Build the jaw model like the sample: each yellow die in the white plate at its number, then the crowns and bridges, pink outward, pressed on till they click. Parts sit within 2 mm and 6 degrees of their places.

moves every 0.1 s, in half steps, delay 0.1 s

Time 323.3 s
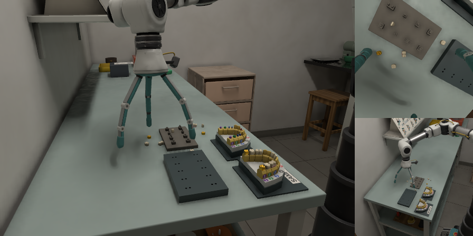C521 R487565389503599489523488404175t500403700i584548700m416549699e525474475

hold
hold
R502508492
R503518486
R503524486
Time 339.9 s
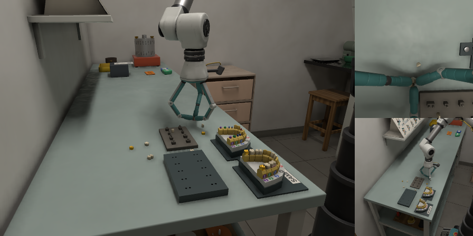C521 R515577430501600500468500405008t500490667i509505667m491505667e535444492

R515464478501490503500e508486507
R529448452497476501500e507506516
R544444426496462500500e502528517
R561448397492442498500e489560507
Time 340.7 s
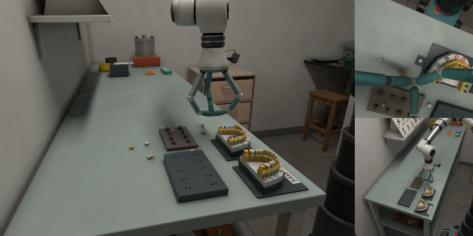C521 R527566407503600495511495401008t500490667i509505667m491506667e532450489

R572500378488432500500
R555508407490448501500
R541514431491462500500e482516451
R525512459e490512469
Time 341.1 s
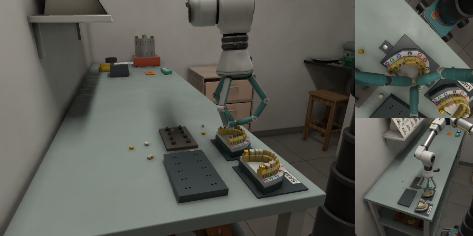C521 R538566389505599491545490411008t500490667i509505667m491506667e525453474

hold
hold
hold
hold
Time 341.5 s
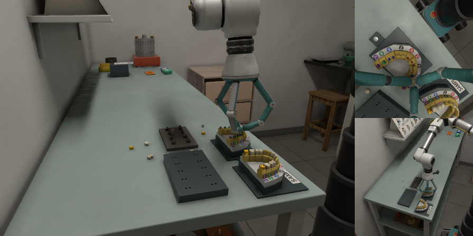C521 R540568385506599490551488415008t500490667i509505667m491506667e524454470

hold
R503504499
R500508500498502499500
R500512500
R500512500
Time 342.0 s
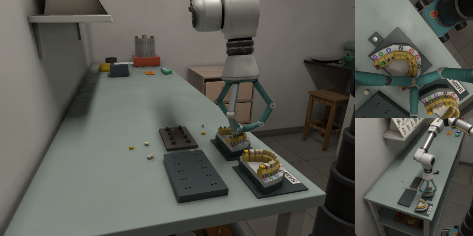C521 R540569385506599489550487414008t500490667i509505667m491506667e524454470

R503510499500500500500
R501508498
hold
R501504498
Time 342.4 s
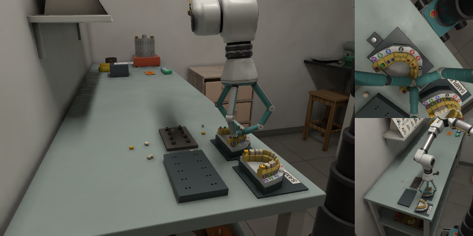C521 R540570385507599489550487414008t500490667i509505667m491506667e524456470

hold
hold
hold
hold
Rt500501499i497499498m502498498
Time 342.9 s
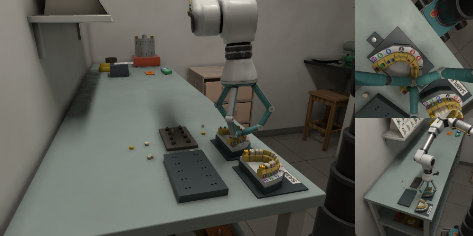C521 R540571385507599489550487414008t500490667i510505667m491506667e524456470

Rt500501500i499500500m501500500
Rt500499500i501500500m499500500
Rt500499500i502501500m499501500
Rt500498499m498501500
